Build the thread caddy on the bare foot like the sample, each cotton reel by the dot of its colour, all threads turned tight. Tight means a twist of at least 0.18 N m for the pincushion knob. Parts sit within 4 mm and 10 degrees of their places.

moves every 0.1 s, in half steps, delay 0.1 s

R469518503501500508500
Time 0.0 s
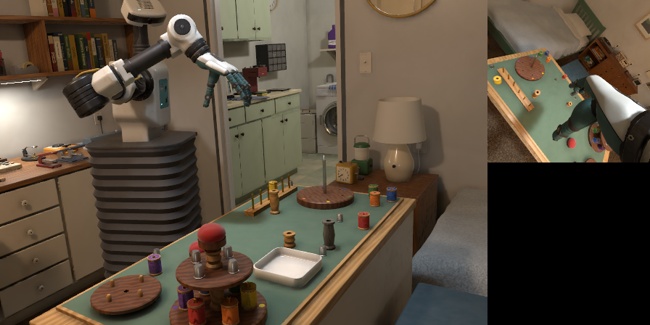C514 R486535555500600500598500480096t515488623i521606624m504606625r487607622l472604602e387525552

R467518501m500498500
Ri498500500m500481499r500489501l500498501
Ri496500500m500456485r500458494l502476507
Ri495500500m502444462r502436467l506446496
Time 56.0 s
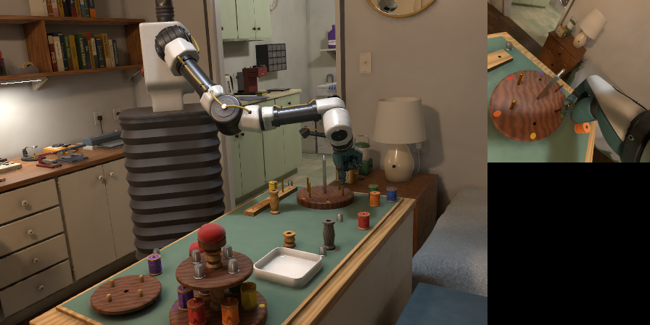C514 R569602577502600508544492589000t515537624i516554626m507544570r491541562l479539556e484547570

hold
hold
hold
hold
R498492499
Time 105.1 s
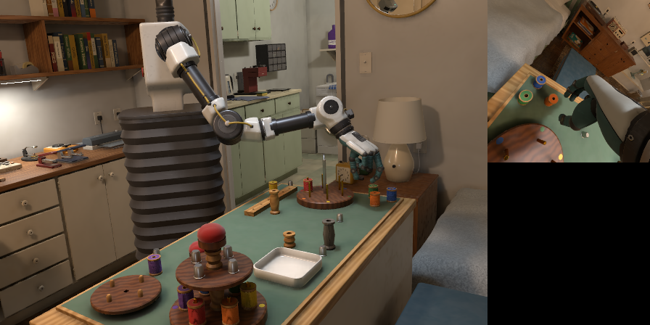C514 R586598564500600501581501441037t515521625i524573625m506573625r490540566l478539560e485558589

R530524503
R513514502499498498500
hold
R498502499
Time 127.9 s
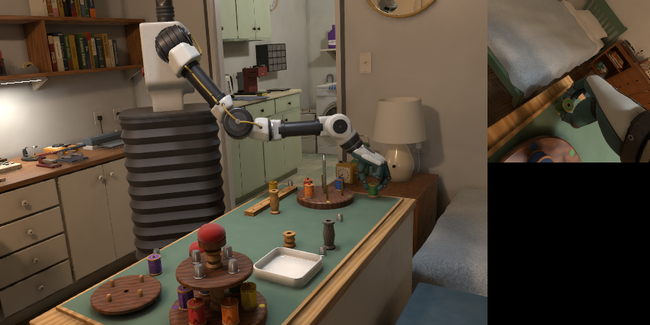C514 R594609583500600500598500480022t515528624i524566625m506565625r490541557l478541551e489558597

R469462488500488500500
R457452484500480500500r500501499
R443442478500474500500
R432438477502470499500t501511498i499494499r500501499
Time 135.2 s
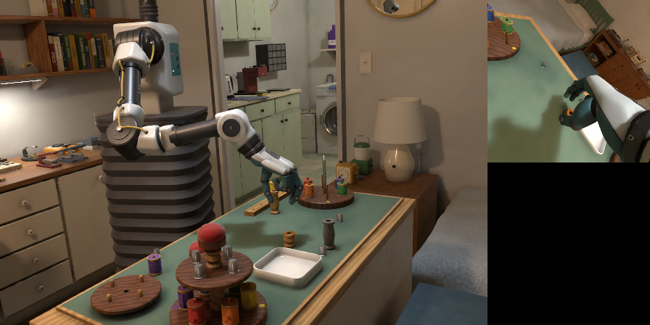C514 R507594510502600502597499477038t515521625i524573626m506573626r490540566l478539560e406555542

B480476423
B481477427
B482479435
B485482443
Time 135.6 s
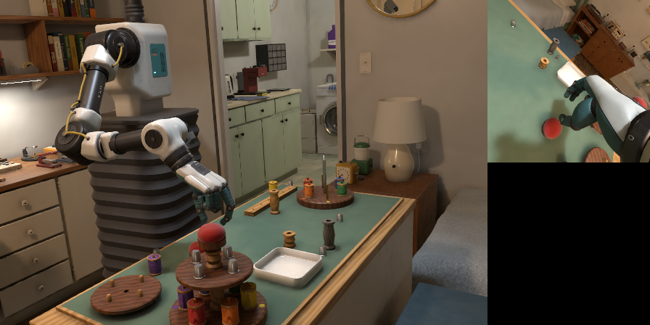C514 R467594487502600501590499457038t515521625i524573626m506573626r490540566l478539560e375555540

B488486454
B491488463
B494490476
B497494489
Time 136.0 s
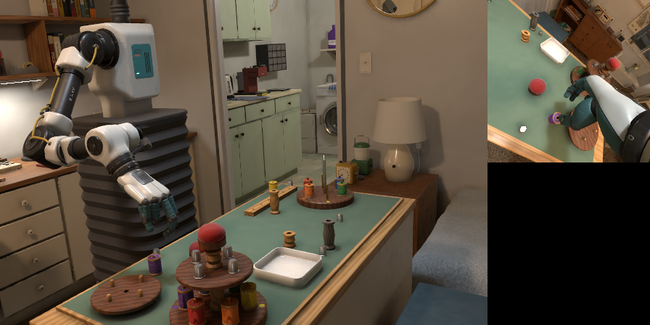C514 R443594479503600501585498448038t515520625i524573626m506573626r490540566l478539560e362557543

hold
hold
hold
hold
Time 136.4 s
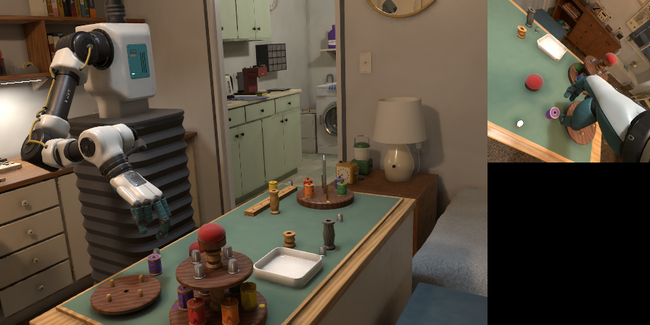C514 R444594478502600501585499447038t515520625i524573626m506573626r490540566l478539560e363558543

hold
hold
hold
hold
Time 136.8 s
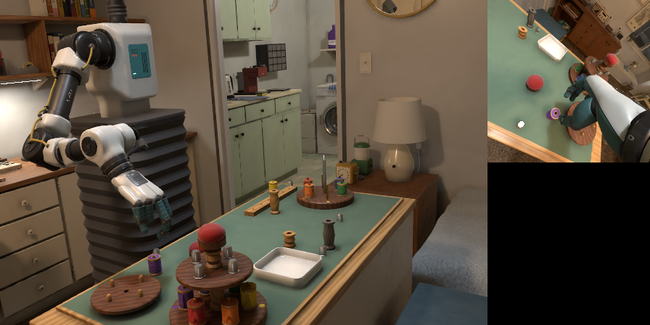C514 R443594478502600501585499447038t515520625i524573626m506573626r490540566l478539560e363558543

hold
hold
hold
R496504502499502502500
R494520503498506503500
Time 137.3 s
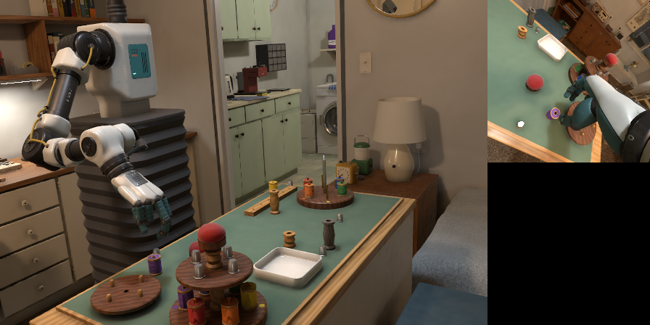C514 R443594478502600501585499447038t515520625i524573626m506573626r490540566l478539560e362558543

R494534503498506503500
R495538504499504502500
R496532502499502502500
hold
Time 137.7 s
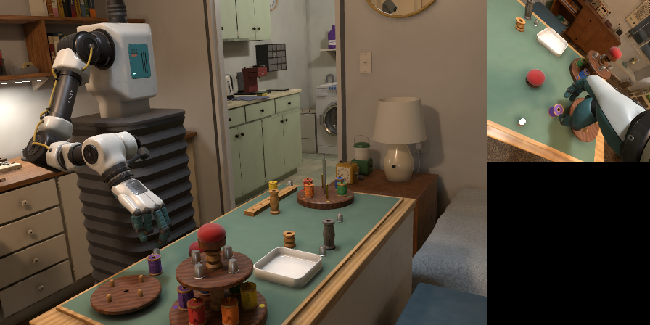C514 R442600479500600500583500445038t515520625i524573626m506573626r490540566l478539560e363560546

R499508502
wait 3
R502500504
R504500505
R506498506
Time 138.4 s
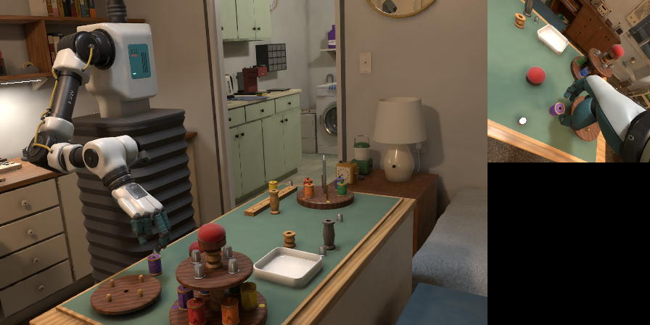C514 R442601479500600500583500444038t515520625i524573626m506573626r490540566l478539560e364560547

hold
hold
hold
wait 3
R499516502498502499500
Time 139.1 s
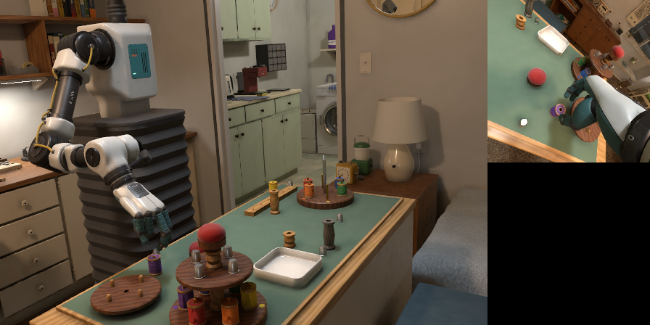C514 R442601479500600500583500444038t515520625i524573626m506573626r490540566l478539560e364561547

R496534500
R496548500
R497546501t500506500i500494500m500494500
R499536502
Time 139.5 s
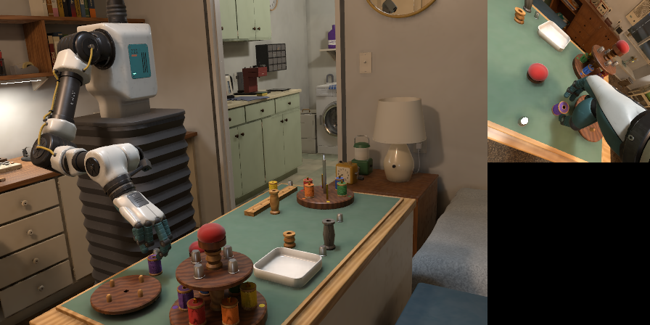C514 R442608479500600500583500444036t515521625i524572626m506572626r490540566l478539560e366562549

R499526502t500506500i500494500m500494500
R499514502t500505500i500494500m500494500
R501506503t500505500i500494500m500494500
R501502503t500500499i500496500m500498499
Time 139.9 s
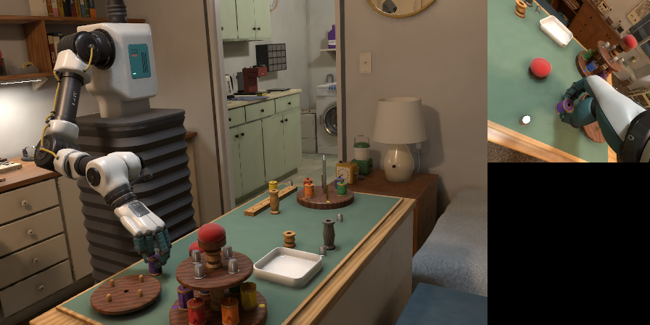C514 R442612479500600499583499444024t515526625i524565626m506565626r490540566l478539560e366563550

Rt501505498i500498499m500498498
Rt501511497i499497498m500496497r500500497l501501498
Rt502515497i499496498m500495498
Rt501513497r500500497l501500497
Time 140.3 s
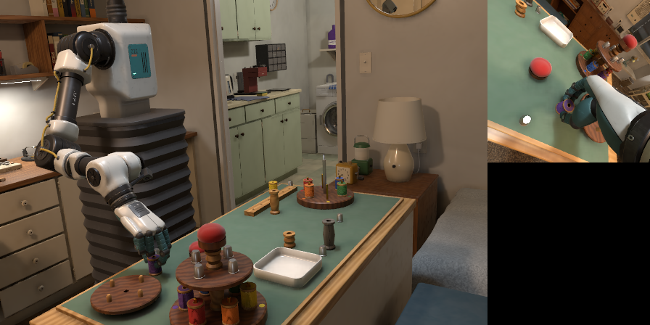C514 R442612479500600500583499444022t515528624i524565625m506565625r490541564l479540558e366563550

R501494503r500500497l501500497
R501484503t501511497i499494498m500494498r500500497
R505474503500498500500r500500497l500500498
R513466505500494500500r500500497l500500498
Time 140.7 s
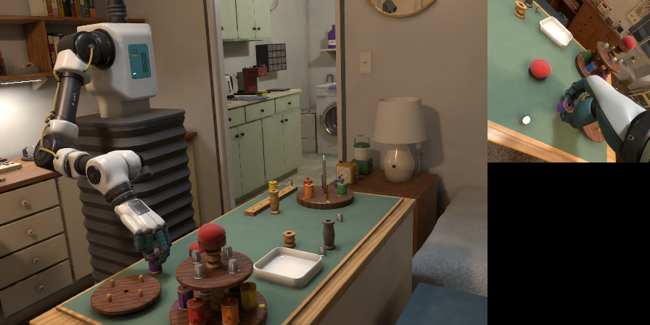C514 R442609479500600500583499444022t515528624i524565625m506565625r490540561l479539555e366563550

R524456510500488500500
R537444515500480500500t501508499i500496500m500496499r500501497l500501498
R546438520500476500500l500501498
R552436522500474500500t501508498
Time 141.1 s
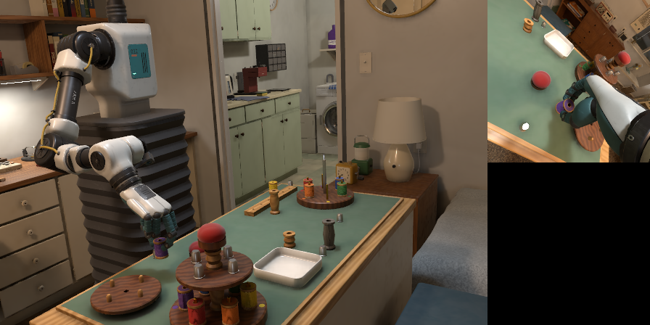C514 R448599481500600500589499454022t515528625i524565626m506566626r490541558l479540553e370561547

R548444521500476500500i499496499r499501499l500501499
R541454517500480500500
R530470516500484500500
R522482510500490500500
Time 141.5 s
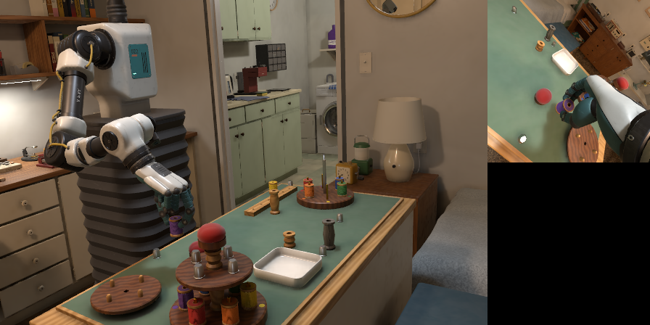C514 R457590484500600499594500467022t515528624i524565626m506566626r490542557l478541552e377560545

R512492507500494500500
hold
hold
hold
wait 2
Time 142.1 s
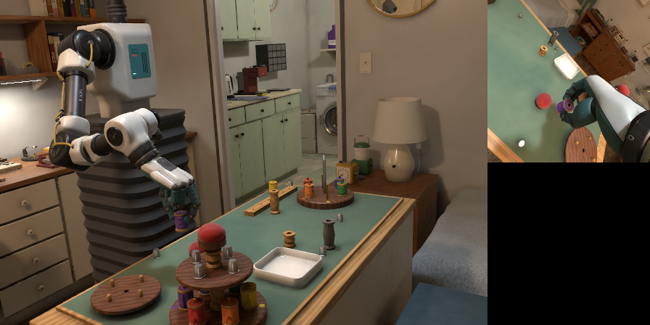C514 R458589485500600500595500469022t515528624i524565626m506566626r490542557l478541552e379560545

B500500506
B500500517
B499500530
B499500542
B499499553
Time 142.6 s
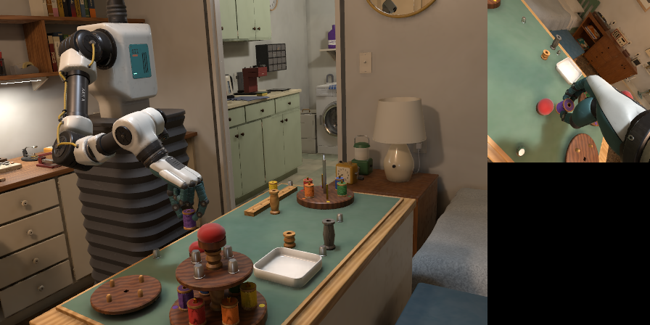C514 R467589489500600500597500475022t515528624i524565626m506566626r490542557l478541552e385560543

B500499562
B499498568
B499498574
B498498579
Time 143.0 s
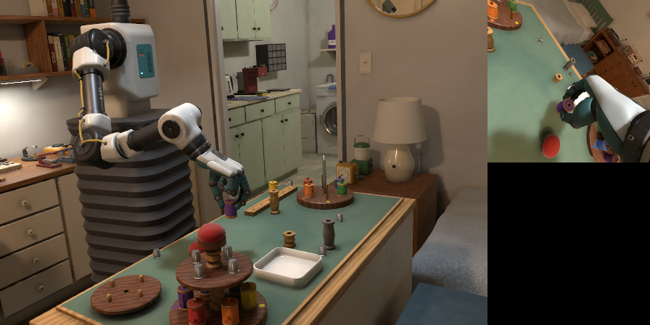C514 R492589504500600499600500493022t515528624i524565626m506566626r490542557l478541552e401560541

B499499582
B499500581
B499500579
B499500576
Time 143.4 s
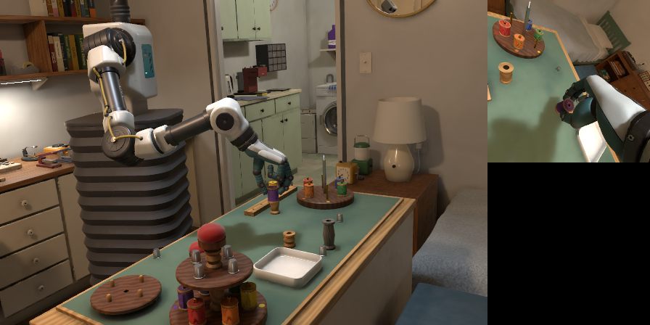C514 R518589528500600499599500516022t515528624i524565626m506566626r490542557l478541552e420559543

B499500570
B499500561
B499500552
B499499542
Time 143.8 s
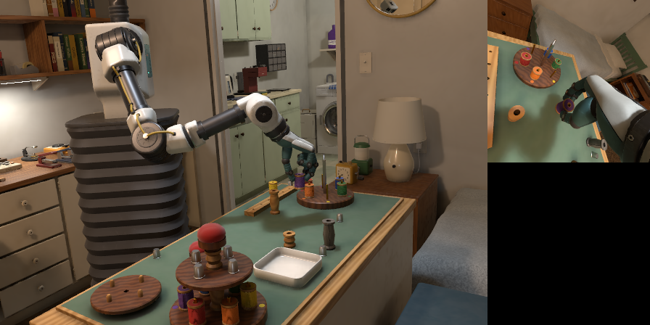C514 R536589553500600500594500534022t515528624i524565626m506566626r490542557l478541552e436559548

B499499529
B499499516
hold
hold
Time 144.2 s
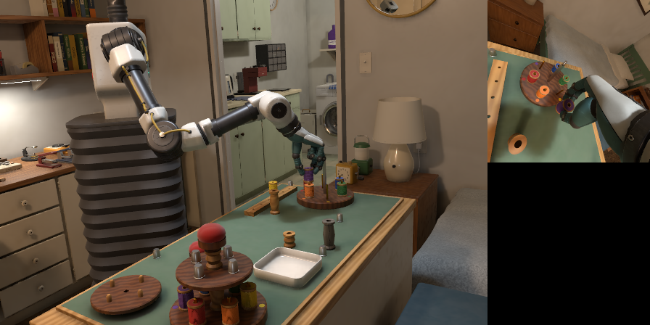C514 R541589563500600500591500541022t515528624i524565626m506566626r490542557l478541552e441559551

hold
R499492509500496500500
R498484521500490500500
R501474544500480500500
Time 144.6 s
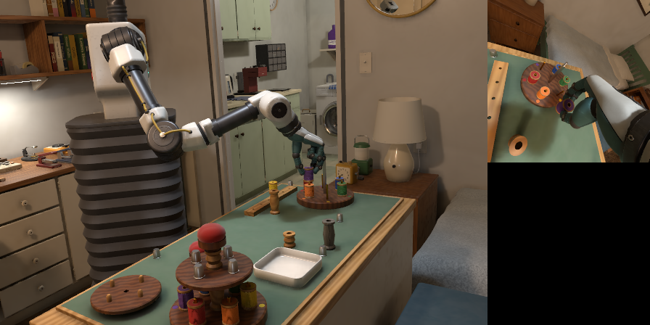C514 R541588564500600500590500543022t515528624i524565626m506566626r490542557l478541552e442560552

R502472562500472500500
R507474577500464500500
R513482584502460499500
R525492582503456501500
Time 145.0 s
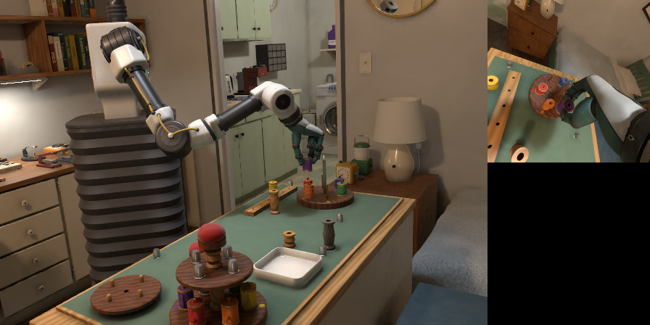C514 R542582577501600499580500560022t515528624i524565626m506566626r490542557l478541552e449560562

R536504577501456502500
R550514566500458500500
R554524559500462500500
R550526547502468499500t501509498i499495498m500495498r500501499
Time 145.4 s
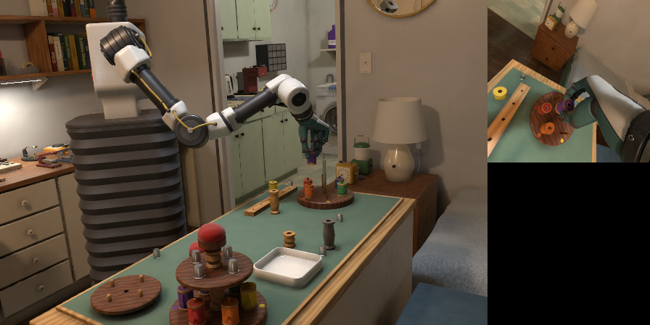C514 R550583592500600500560500580022t515528624i524565626m506566626r490542557l478541552e462554576

R541524538500474500500t501510498i499494498m500494498l500501499
R528520523499482498500t501511498
R517518514499488498500t501511497
R506512505
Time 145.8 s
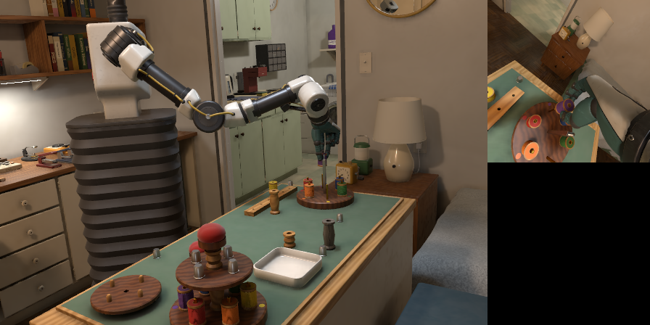C514 R558588599500600500546501589022t515528624i524564625m506565625r490542556l478542551e471547582

Rt501508498i499496499m500496499r500501500
hold
hold
hold
hold
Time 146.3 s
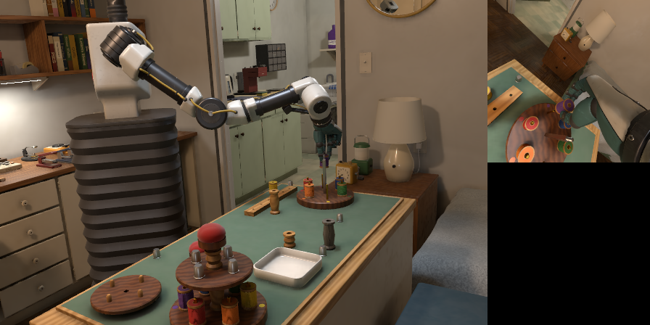C514 R559589600500600500545500589022t515527624i523565625m506565626r490543556l478542551e471546582

R496502495
hold
R496502495
hold
R497500497
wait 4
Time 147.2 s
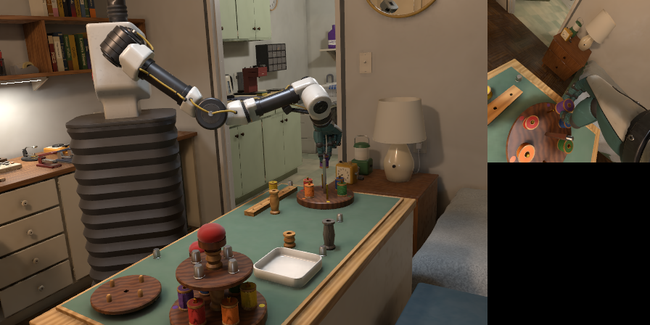C514 R559589599500600500545500589022t515527624i523565625m506565626r490543556l478542551e471546582

hold
R491516497501500497500
R486528496
R486536494501500497500
R492528496
R495530497
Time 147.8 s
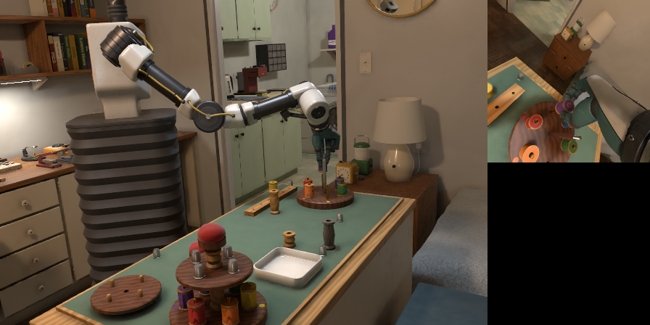C514 R557593599502600500545499589022t515527624i523565625m506565626r490543556l478542551e469549581

R496534499
R495546497
R495552497
R497546497
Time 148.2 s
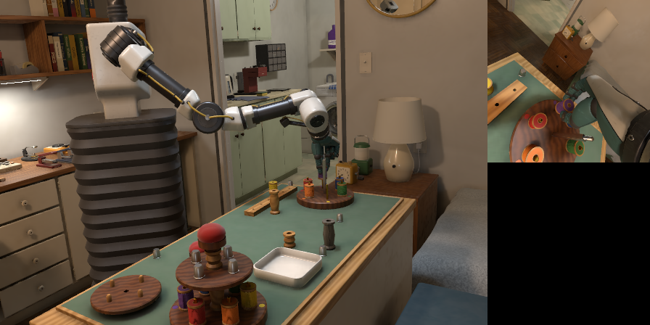C514 R557601599501600500545499589022t515527624i523565625m506565626r490543556l478542551e469549582

R497530499t500506499i500497499m500497499
R497516499t500502500i500499500m500499500
Rt500499500i500501500m500501500
Rt500497500i500504500m500503500
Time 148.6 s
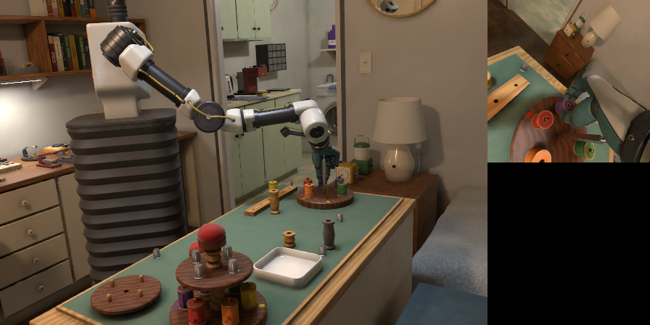C514 R557606599501600500545499589024t515527625i524565625m506566626r490543556l478542551e469549583

Rt500495500i500505500m500505500
Rt500494500i500507500m500507500r500498503l501498503
Rt500497500i500505500m500505500r500499503l501497504
Ri500502500r500498507l500498504
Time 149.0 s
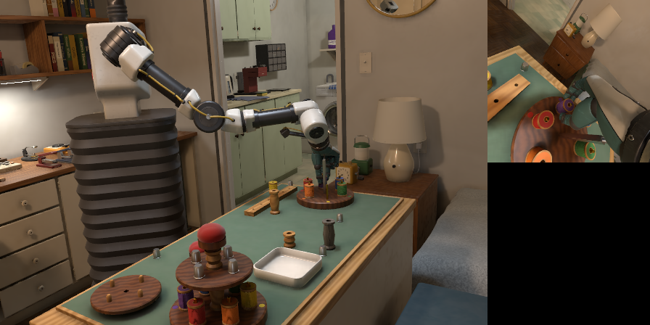C514 R557606599501600500545499589035t515521625i524571625m506572626r490542557l478541552e469549583

Rm500500499r500500504
Rr500499503l500500502
Rr500500502
Rr500500502l501500502
Rr500500502
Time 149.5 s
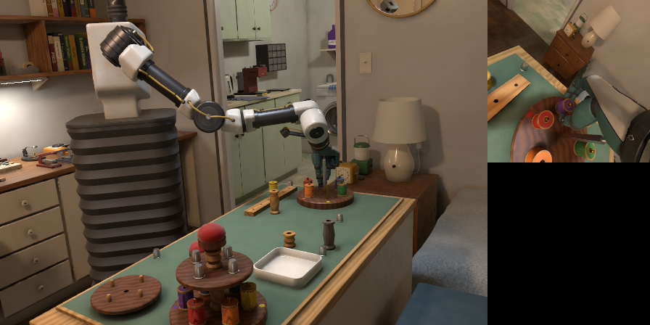C514 R557606599502600500545499589036t515521624i524572625m506572625r490541564l478540557e469549583

Rr500500502l501500502
R497492497l500500502
R497480497r500499501
R494466500t500499500i500501500m500501500r500499501
R486458502502502499500
